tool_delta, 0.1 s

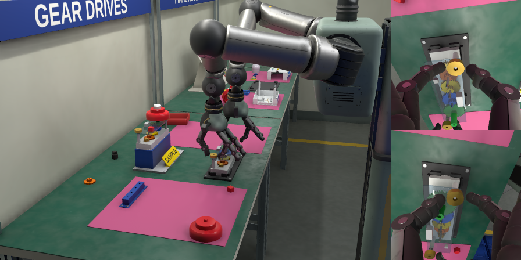R 142 558 1569, 1 100 0, 100 -1 -7, 29, tips 0 -25 145, 23 95 135, 0 22 147, -23 97 134. L 56 558 1418, 0 100 1, -89 0 45, 29, tips 0 24 145, 23 -97 134, 0 -23 147, -23 -99 133. Base. Camera 642, 0 32 95, 100 1 0

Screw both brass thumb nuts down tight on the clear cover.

R500501500500500479501t500500500i500505495m500500500r500504497 L500500501500500479501t500500500i500495496m500500500r500496497 B500500500
